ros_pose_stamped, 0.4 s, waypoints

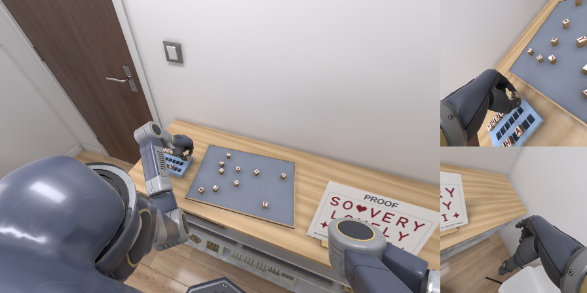R 334 -444 257, 0 0 -100, 68 -73 0, 72, tips 15 -12 123, 15 106 124, 6 44 75, -10 40 66, -22 39 60. L 454 439 87, 1 -1 -100, -99 15 -1, 5, tips 15 -34 125, 15 -62 126, 6 -45 64, -10 -41 58, -22 -41 53. Base. Head 32 47. Camera 101 43 700, 58 36 -73, 53 -85 0
right_pose: {position: {x: 0.3342, y: -0.4441, z: 0.2567}, orientation: {x: -0.930, y: -0.367, z: 0.001, w: 0.001}}
right_gripper: {position: 0.0719}
right_thumb: {thumb_x: 0.0151, thumb_y: -0.0123, thumb_z: 0.1230}
right_index: {index_x: 0.0153, index_y: 0.1055, index_z: 0.1238}
right_middle: {middle_x: 0.0060, middle_y: 0.0438, middle_z: 0.0746}
right_ring: {ring_x: -0.0098, ring_y: 0.0404, ring_z: 0.0663}
right_little: {little_x: -0.0217, little_y: 0.0391, little_z: 0.0601}
left_pose: {position: {x: 0.4539, y: 0.4388, z: 0.0867}, orientation: {x: -0.651, y: 0.759, z: -0.005, w: 0.000}}
left_gripper: {position: 0.0047}
left_thumb: {thumb_x: 0.0151, thumb_y: -0.0338, thumb_z: 0.1248}
left_index: {index_x: 0.0155, index_y: -0.0623, index_z: 0.1256}
left_middle: {middle_x: 0.0064, middle_y: -0.0447, middle_z: 0.0642}
left_ring: {ring_x: -0.0099, ring_y: -0.0415, ring_z: 0.0578}
left_little: {little_x: -0.0215, little_y: -0.0411, little_z: 0.0526}
base: {forward: 0.0000, left: 0.0000, turn_left: 0.000}
head: {pan: 0.560, tilt: 0.821}

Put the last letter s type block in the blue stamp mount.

right_pose: {position: {x: 0.3342, y: -0.4440, z: 0.2568}, orientation: {x: -0.930, y: -0.366, z: 0.001, w: 0.000}}
right_gripper: {position: 0.0717}
right_thumb: {thumb_x: 0.0149, thumb_y: -0.0120, thumb_z: 0.1231}
right_index: {index_x: 0.0156, index_y: 0.1056, index_z: 0.1242}
right_middle: {middle_x: 0.0060, middle_y: 0.0439, middle_z: 0.0747}
right_ring: {ring_x: -0.0098, ring_y: 0.0406, ring_z: 0.0665}
right_little: {little_x: -0.0213, little_y: 0.0398, little_z: 0.0608}
left_pose: {position: {x: 0.3985, y: 0.5033, z: 0.0819}, orientation: {x: -0.762, y: 0.648, z: -0.002, w: -0.002}}
left_gripper: {position: 0.0000}
left_thumb: {thumb_x: 0.0160, thumb_y: -0.0420, thumb_z: 0.1227}
left_index: {index_x: 0.0166, index_y: -0.0543, index_z: 0.1235}
left_middle: {middle_x: 0.0064, middle_y: -0.0447, middle_z: 0.0641}
left_ring: {ring_x: -0.0105, ring_y: -0.0410, ring_z: 0.0583}
left_little: {little_x: -0.0211, little_y: -0.0411, little_z: 0.0524}
